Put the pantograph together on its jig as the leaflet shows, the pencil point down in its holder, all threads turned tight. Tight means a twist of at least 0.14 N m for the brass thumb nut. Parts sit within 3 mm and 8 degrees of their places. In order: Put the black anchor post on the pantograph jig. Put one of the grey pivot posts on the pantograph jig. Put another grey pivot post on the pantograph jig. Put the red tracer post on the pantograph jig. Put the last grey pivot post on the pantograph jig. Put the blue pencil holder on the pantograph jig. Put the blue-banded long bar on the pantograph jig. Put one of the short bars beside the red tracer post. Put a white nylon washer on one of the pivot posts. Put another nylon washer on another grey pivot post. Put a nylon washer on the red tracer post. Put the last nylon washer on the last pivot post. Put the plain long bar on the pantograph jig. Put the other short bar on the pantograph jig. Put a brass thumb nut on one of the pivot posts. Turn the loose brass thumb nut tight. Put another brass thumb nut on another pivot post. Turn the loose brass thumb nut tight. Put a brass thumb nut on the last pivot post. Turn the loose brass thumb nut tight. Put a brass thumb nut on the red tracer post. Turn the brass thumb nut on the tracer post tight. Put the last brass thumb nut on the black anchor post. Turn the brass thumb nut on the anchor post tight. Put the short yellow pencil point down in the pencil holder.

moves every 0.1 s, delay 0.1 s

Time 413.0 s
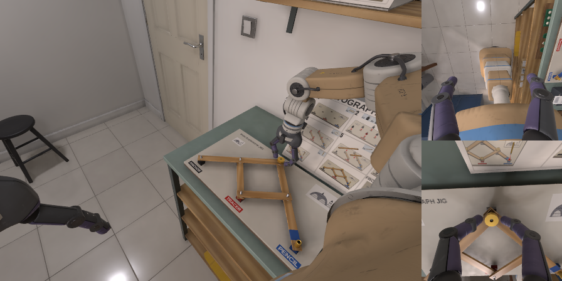C542 R563643379500600500574500432030t500476646i500523646e584545337 L446572268500600499576500565126t500575646i500426647e410497228 E460542

Rt500504500
R500498498500498500500t500504500i500496500
Rt500502499i500496499
Rt500505498i500491497
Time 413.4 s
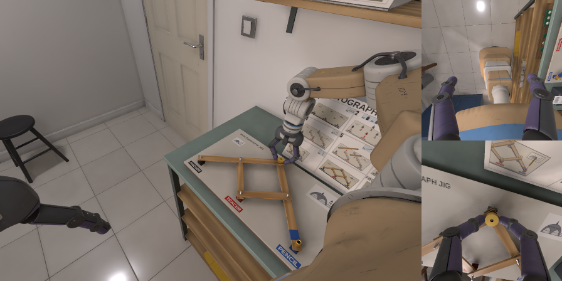C542 R563643379500600500582500442022t500480646i500519647e584545337 L446572268500600499576500565126t500575646i500426647e410497228 E460542

R500498499500504500500t500506498i500491497
R500498499500525500500
R499498498501547500500
R499498498501558500500i500491497
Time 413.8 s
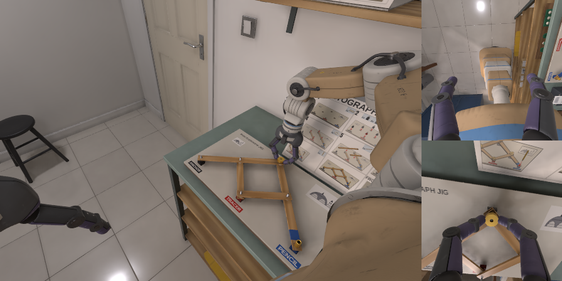C542 R563643379500600500558500419019t500481645i500518646e584545336 L446572268500600499576500565126t500575646i500426647e410497228 E460542

R500498498500561500500
R500498498500561501500
R499498498500560500500
R500498498500560500500
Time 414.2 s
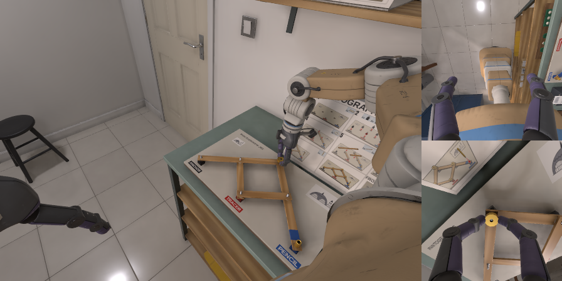C542 R563643379500600500475500403019t500481645i500518646e585547336 L446572268500600499576500565126t500575646i500426647e410497228 E460542

R499498498500561500500
R500498498500560500500
R500498499500561500500e497501500
R500498499500561500500
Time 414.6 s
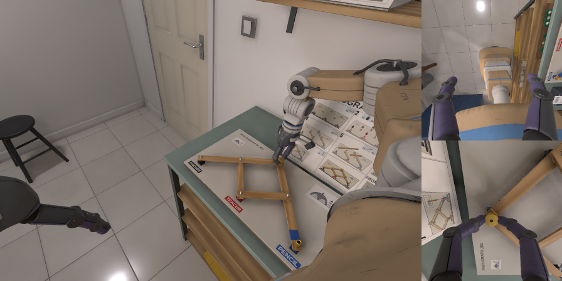C542 R563643379500600500410500457019t500481645i500518646e585548336 L446572268500600499576500565126t500575646i500426647e410497228 E460542

R499498498501560501500
R500499498501559500500
R500498498500560500500
R499498498500560501500
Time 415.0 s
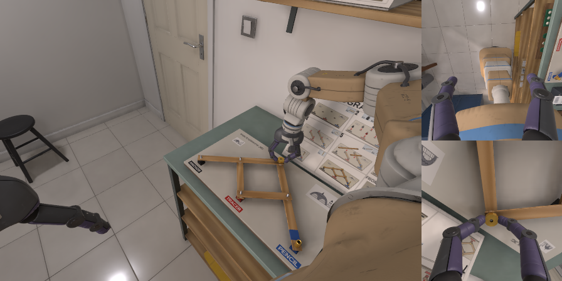C542 R563643379501600500409500541019t500481645i500517646e585550336 L446572268500600499576500565126t500575646i500426647e410497228 E460542

R499498499500556501500
R500498499500536500500
R500498498500514500500
R500498498
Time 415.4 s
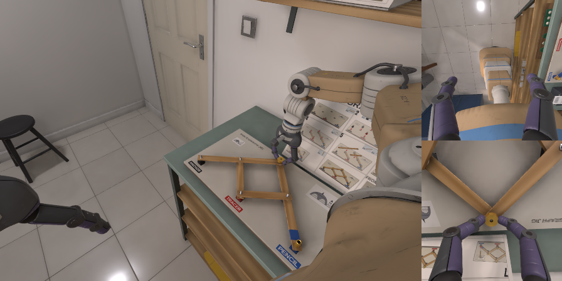C542 R563643379500600500443500582019t500481645i500517646e585551335 L446572268500600499576500565126t500575646i500426647e410497228 E460542

hold
R500498498500501500500t500508497i500489496
R500498498500507500500t500516494i500478491
R500498498500514500500t500523489i500467483
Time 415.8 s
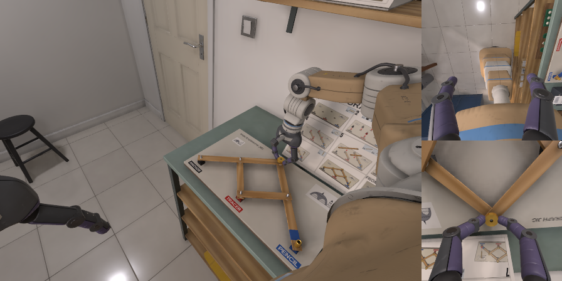C542 R563643379500600500446500584018t500482645i500517646e585551335 L446572268500600499576500565126t500575646i500426647e410497228 E460542

R500498499500517500500
R500498498501517500500t500523489i500467482
R499498498501517500500
R500498498500517500500
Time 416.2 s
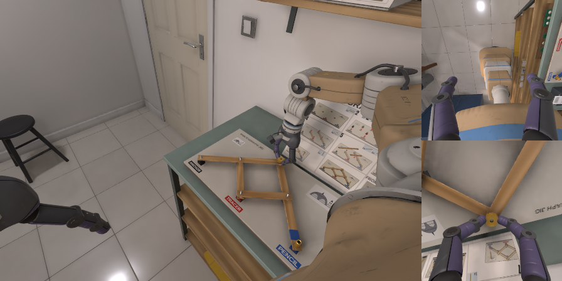C542 R563643379500600500469500595017t500483645i500517646e586551335 L446572268500600499576500565126t500575646i500426647e410497228 E460542

R500498499500517500500e496498502
R500498498500518500500
R499498498500518500500
R500498498500517500500
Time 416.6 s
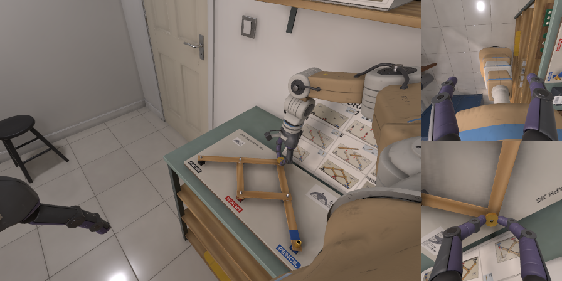C542 R563644379500600500494500600017t500483645i500517646e585551335 L446572268500600499576500565126t500575646i500426647e410497228 E460542

R500498498500517500500
R500498498500518500500
R500498498501518500500
R500498498501516500500
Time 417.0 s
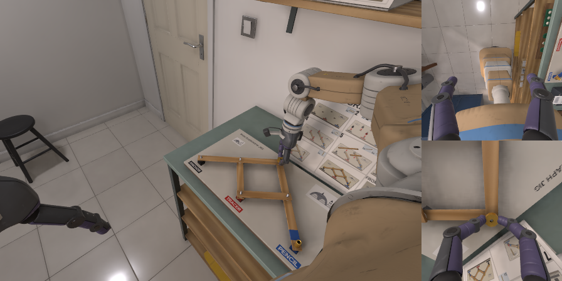C542 R563644379500600500518500598017t500483645i500517646e585551335 L446572268500600499576500565126t500575646i500426647e410497228 E460542

R500498498500510500500
R500498499500505500500
hold
hold
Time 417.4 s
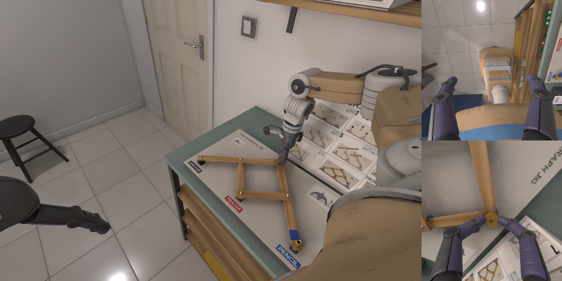C542 R563644379500600500527500596017t500482645i500517646e585551335 L446572268500600499576500565126t500575646i500426647e410497228 E460542

R500498498500505500500
R500498498500508500500
R500498498500507500500
hold
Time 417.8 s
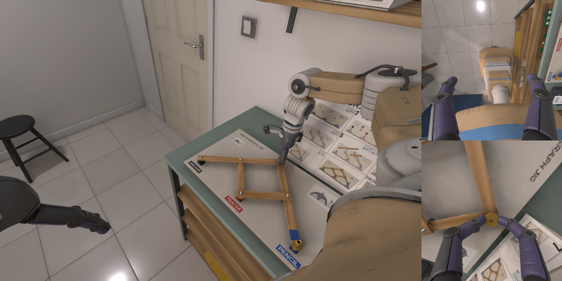C542 R563644379500600500534500594017t500482645i500517646e585551335 L446572268500600499576500565126t500575646i500426647e410497228 E460542

hold
Rt500518493i500474488
Rt500506498i500491497
Rt500499500i500501500
Rt500497500i500503500
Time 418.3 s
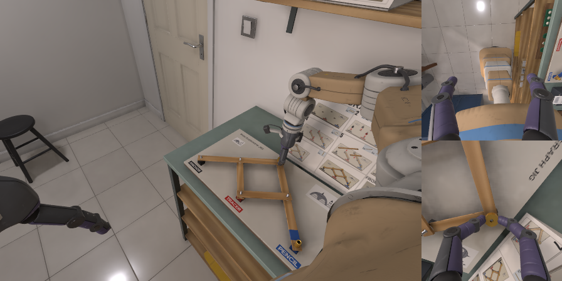C542 R563643379500600500535500594020t500481645i500518646e585551335 L446572268500600499576500565126t500575646i500426647e410497228 E460542

Rt500495500i500504500
Rt500492500i500507500
Rt500494500
hold
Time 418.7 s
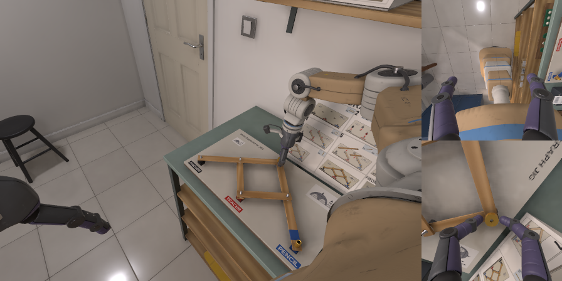C542 R563644379500600500535500594034t500473646i500525646e585551335 L446572268500600499576500565126t500575646i500426647e410497228 E460542

R499496498
R499488498
R500477498500499500500
R500466498500497500500
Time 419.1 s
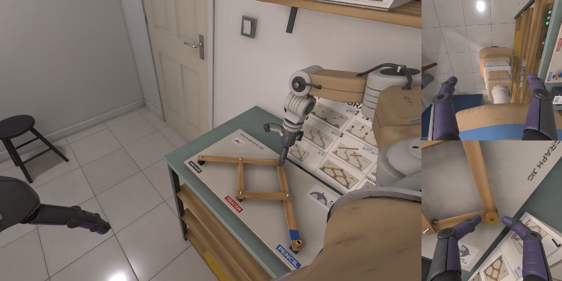C542 R563639379500600500535500594037t500473645i500526646e587550335 L446572268500600499576500565126t500575646i500426647e410497228 E460542

R500459498500494500500
R499462497500487500500
R499476495500471500500
R498489493499458500500e500489501
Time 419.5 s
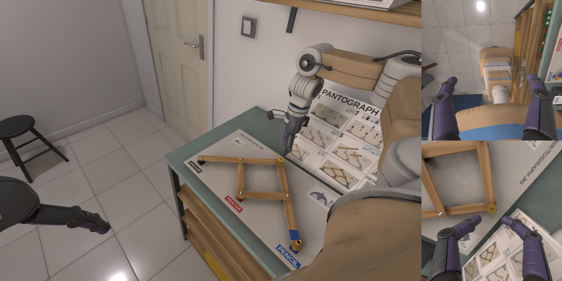C542 R563626378500600501513499599037t500473645i500526646e589544334 L446572268500600499576500565126t500575646i500426647e410497228 E460542

R499496493499452499500e500488501
R499497494500451499500e499491500
R499498493500452500500
R499498493500452500500
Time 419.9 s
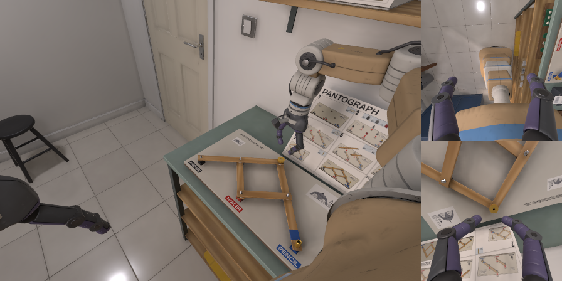C542 R562625376500600500446500584037t500473645i500526646e590541333 L446572268500600499576500565126t500575646i500426647e410497228 E460542

R499499493500451500500
R498499493500452500500
R498498493500453500500
R499498494500458500500
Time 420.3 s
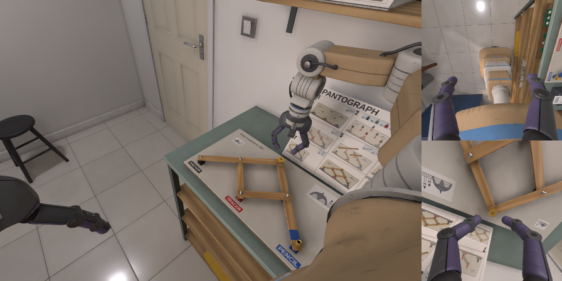C542 R562625374500600500405500530037t500473645i500526646e592541332 L446572268500600499576500565126t500575646i500426647e410497228 E460542

R499498495500468500500
R499498496500480499500
R500498497500491499500
R500498498500497500500
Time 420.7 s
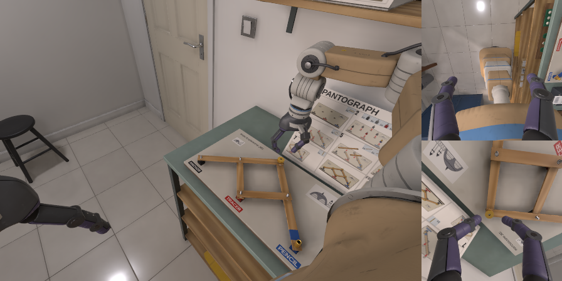C542 R562625373500600500400500498037t500473645i500526646e592541332 L446572268500600499576500565126t500575646i500426647e410497228 E460542

hold
hold
hold
B496500500
B489500500
